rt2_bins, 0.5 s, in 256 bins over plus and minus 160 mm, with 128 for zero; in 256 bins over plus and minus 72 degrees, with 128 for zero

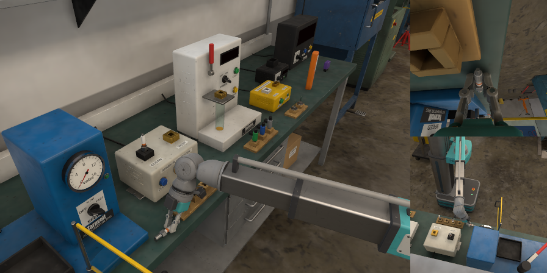R 340 -804 15, 43 -5 -90, 10 100 0, 10. Camera 742 -359 732, -65 -51 -56, -62 79 0

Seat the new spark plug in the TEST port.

0 128 128 156 128 127 128 255
